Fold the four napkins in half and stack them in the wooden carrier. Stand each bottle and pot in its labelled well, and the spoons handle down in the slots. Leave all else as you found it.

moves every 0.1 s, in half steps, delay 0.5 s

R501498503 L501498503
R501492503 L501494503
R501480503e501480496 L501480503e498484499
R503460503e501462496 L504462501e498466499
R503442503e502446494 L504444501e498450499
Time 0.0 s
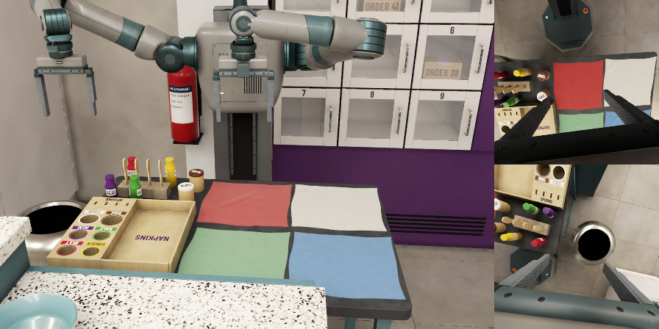C525 R369628615500600500400500501128e339554695 L497624592500600500600500499128e580570604

R503432503e504440495 L503432503e498442499
R501434503e504440495 L503434503e497444501
R502444501e502446494 L501444503e498448499
R501448503e500448494 L502448501e498452499
R504450501e500450494 L502452501e499452497
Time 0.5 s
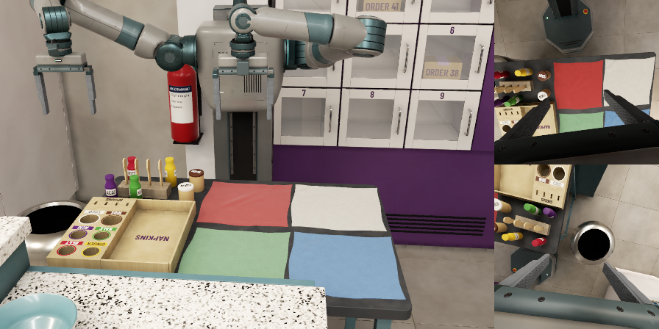C525 R368625615500600500400500501128e339551695 L497622592501600500600499498128e580568604

R503458503e498452495 L502460501e499458497
L503476503
hold
hold
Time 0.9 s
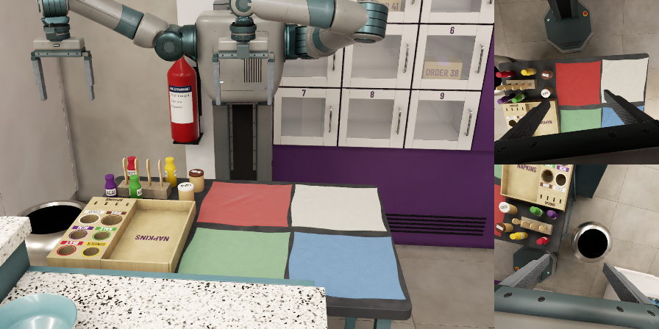C525 R368614615500600500400500501128e339542695 L497611592500600500600500499128e580558605

hold
hold
hold
L512498507500496500500
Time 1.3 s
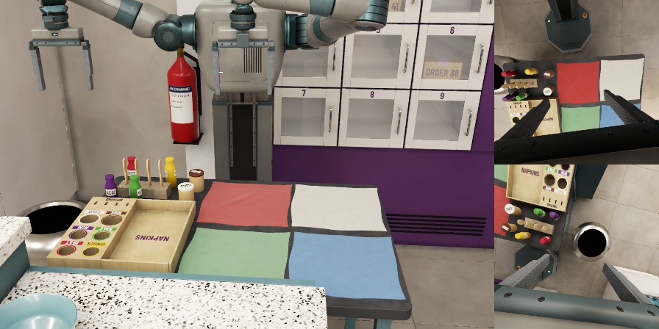C525 R369608615500600500400500501128e339534695 L497604592501600500600499499128e580551604

L524502511500490500492
L540504518500480500500
L555508524499472502494
L570508529499466502500
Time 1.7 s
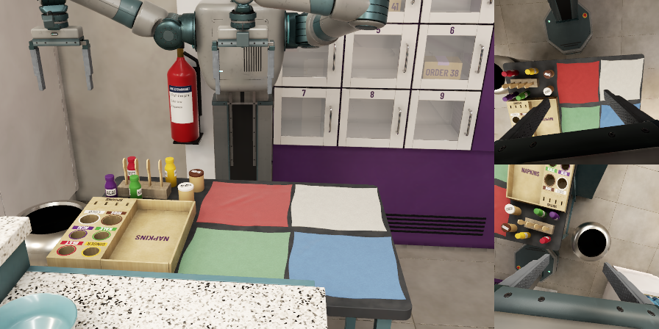C525 R368608615500600500400500501128e339534695 L497604592501600500600499499128e580550604

L578510532500462500494
L581510534500460500500
L581512534500460500494e577502534
L582512536500460500500e579502539
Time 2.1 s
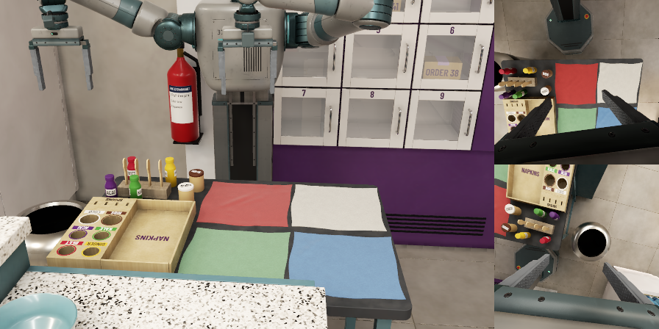C525 R368608615500600500400500501128e339534695 L501605593501600500600499506114e583551605

L582512536502460501493e578500543
L582512536502460501500e577506545
L583512534502460501494
L583512534500460500500
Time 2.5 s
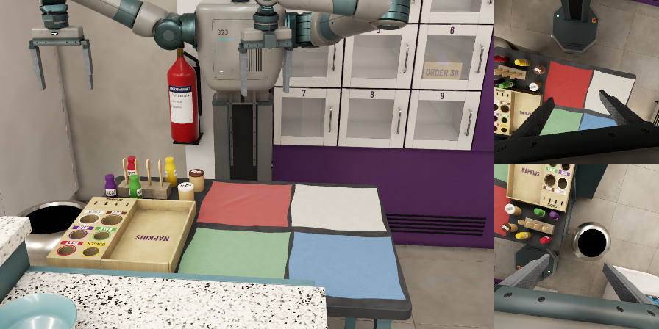C525 R369608615500600500400500501128e339534695 L513607598500600500596500527102e595551609

L583512534501460498494
L583512534501460498500
L581512534500460500494
L581512534500460500500
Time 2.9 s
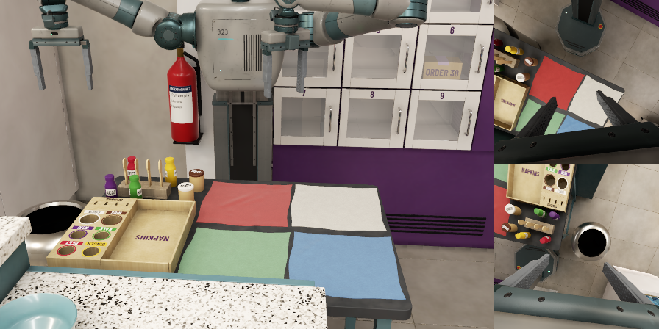C525 R369608615500600500400500501128e339534695 L527609604499600500587500549089e609551617

L583512534500458500493e568514567
L583512534502458501500
L583512534502460501494
L581512534500460500500
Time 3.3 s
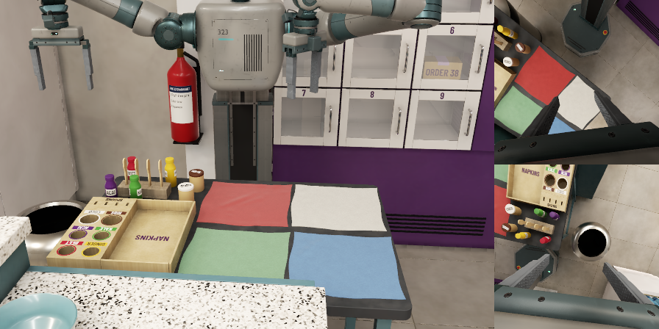C525 R369608615500600500400500501128e339534695 L541612609500600500573500568077e622554625

L581512534501460498494
L581512534501460498500
L581512534501460498494
L577510534500462500500
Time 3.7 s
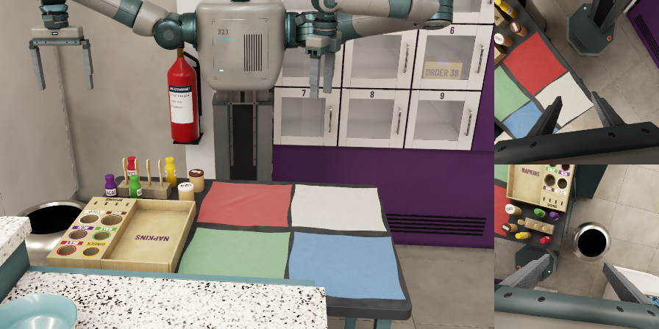C525 R369607615500600500400500501128e339534695 L554614614499600500555501584064e634556637

L571510532500464500500
L556508526500472500500
L542506519501478498500
L524502511
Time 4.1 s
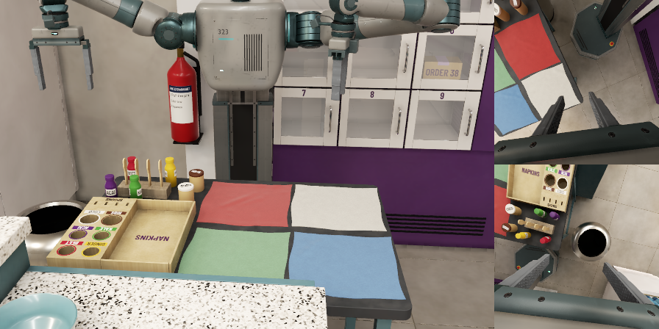C525 R369608615500600500400500501128e339534695 L568616619500600500534500594052e644561650

hold
L503498503
hold
hold
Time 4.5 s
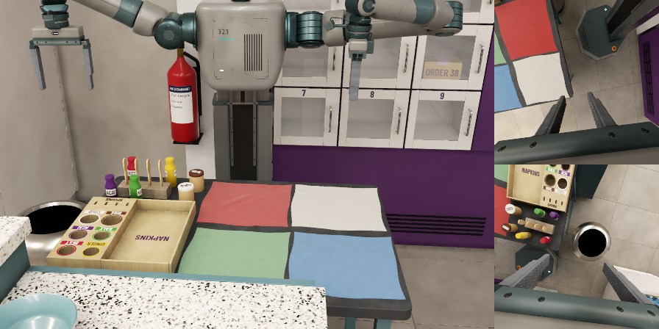C525 R369607616500600500400500501128e339534695 L579618624499600500515500599052e652566663

hold
hold
L501498503
hold
hold
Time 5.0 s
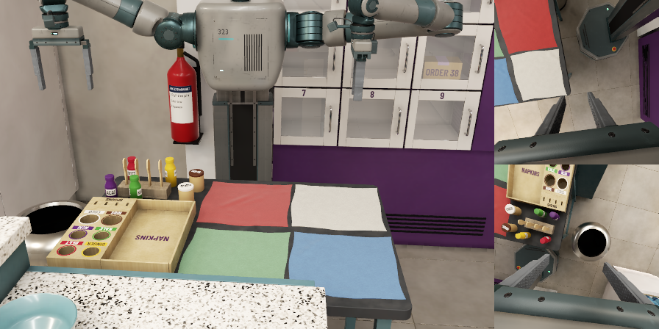C525 R369607615500600500400500501128e339534695 L581618625500600500511500599052e653567666

hold
L501498503
R499500504498502499500
R496500505499502497500
R493502506498504495500
R493502506498506495500
R491506507497506492500
R491508507497508492500e482540514
R491510507495508490500 Le501494503
R493512508495508490500
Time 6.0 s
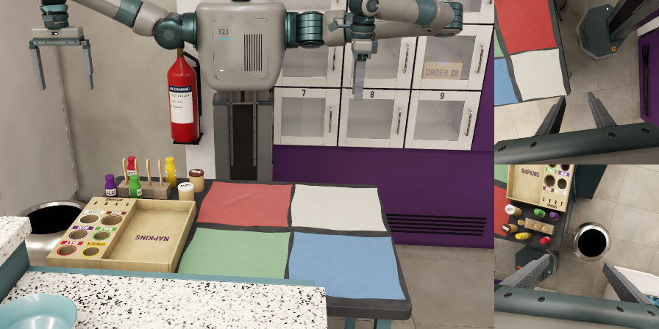C525 R369608616501600500400501502128e338535696 L581618625500600500512500599052e654567666

R495514507494508487500
R498516506494508487500e479560515
R501520503495508485500e477570515
R504522500496508483500e478578507
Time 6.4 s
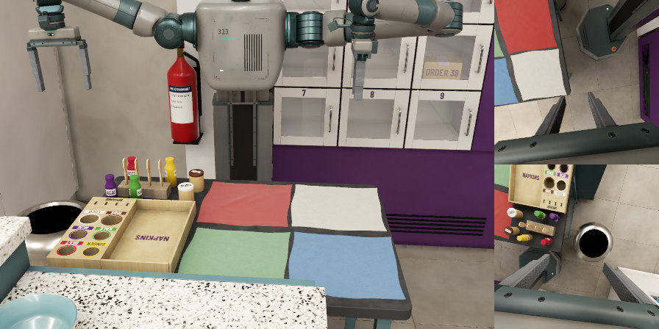C525 R367609616505600498400505505128e336539698 L581618625500600500512500599052e654567666

R510526497495508481500e480586503
R516528493495506481500e482592497
R524530488495504479500e485598490
R533532483495502479500e489600479
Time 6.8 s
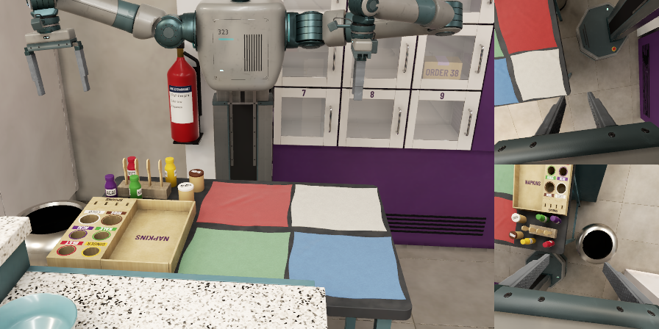C525 R366611617512599494401512510128e332549702 L581618625500600500512500599052e654567666

R544532476496500477500e493604474
R554534472496498477500e499604463 Le500496500
R567534466495494474500e505608448
R582534461495490474500e511610438
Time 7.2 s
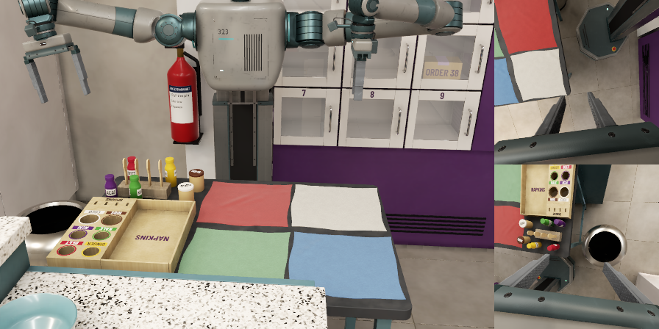C525 R367615616522597491404523514128e329563703 L581618625500600500512500599052e654566666

R597530456495486474500e519608424
R611526451495482474500e527604414
R623520449493478474500e536594402
R636514448492474476500e543586394
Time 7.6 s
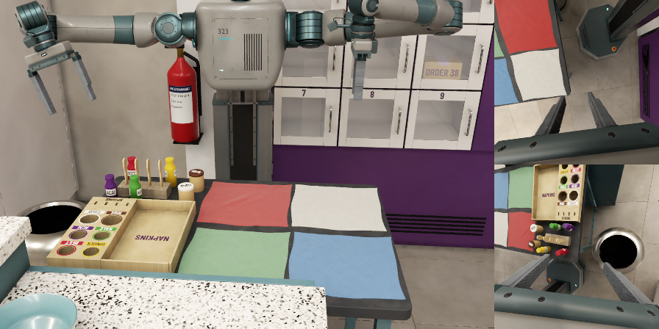C525 R373621612534593488408536514128e327580699 L581618625500600500511500599052e654566666

R648506450492470477500e551574385
R659496455493466480500e561564376
R666488459493464480500e570550370
R672480466492462482500e577536369
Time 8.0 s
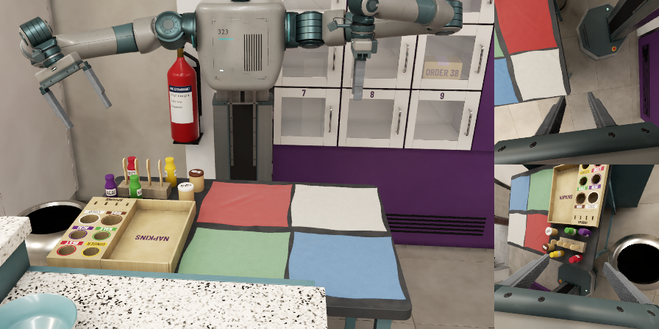C525 R388627604548587489413549506128e330598688 L581618625500600500512500599052e654566666

R677472475491462486500e584522367
R680464484489460489500e593508365
R681458493488460493500e599494367
R678456505487458495500e606480372
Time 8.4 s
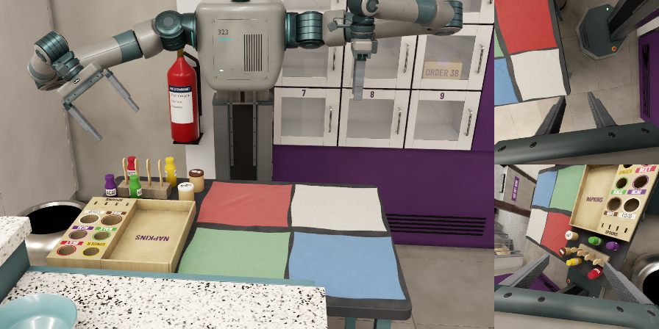C525 R412629596561579495421560490128e337611669 L581618625500600500511500599052e654566666

R675454514486458499500e610468377
R668454525484458502500e613458385
R662456535485458505500e617446393
R654458545484458509500e620432401
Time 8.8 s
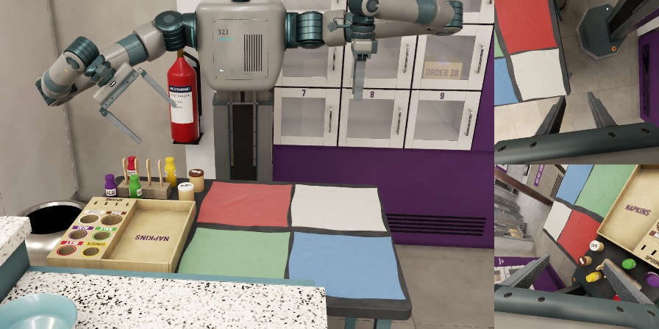C525 R441625590567574506431566471128e351615646 L581618625500600500511500599052e654566666

R646462550483460511500e622428412
R636468557482462512500e622420423 L499498504
R626474562482464514500e620416435
R615480564481464516500e620414446
